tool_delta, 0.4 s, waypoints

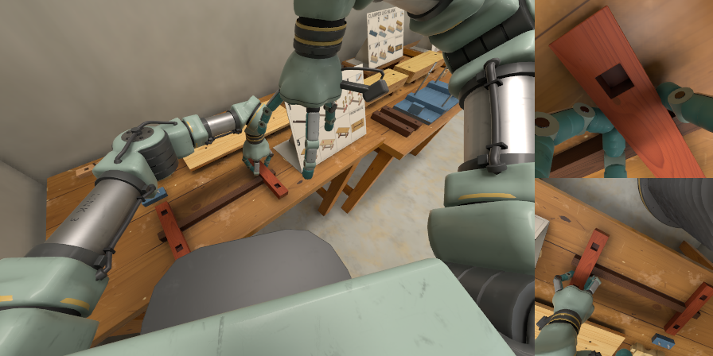R 63 231 272, 0 100 0, -83 0 -56, 142, tips 0 -82 147, 71 41 147, -71 41 147. L -38 526 447, 1 100 -1, 82 0 58, 28, tips 0 36 146, 5 -14 140, -7 -13 140. Base. Head -12 52. Camera 557, 0 79 61, 100 0 0

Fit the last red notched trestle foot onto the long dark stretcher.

R500500500500500500500i500500500m500500500 L500500506494499500486t500470489i490519489m510517490 B500500500
